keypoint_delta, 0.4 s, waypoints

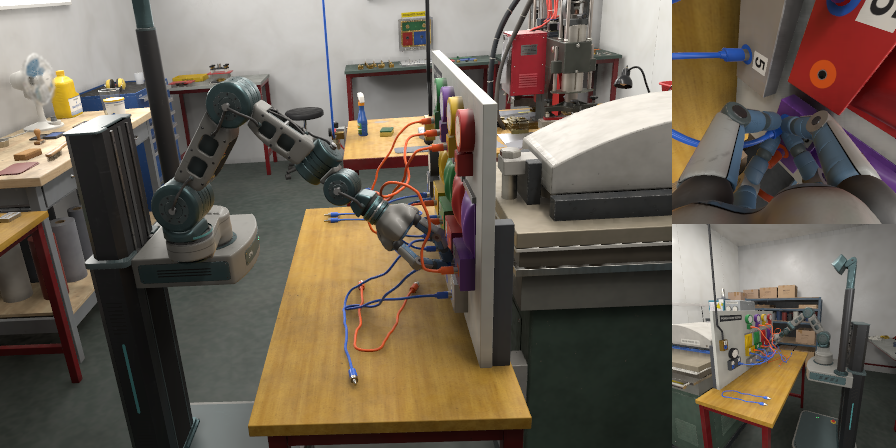R 186 549 1179, 77 58 -27, 42 -78 -47, 7, tips 0 -18 155, 7 0 156, 0 9 156, -20 0 157. Base. Camera 1522, -3 36 93, 100 7 0

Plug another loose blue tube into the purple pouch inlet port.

R507503498503494498497506505t500535473i451500443m500451445r552500448 B500500500
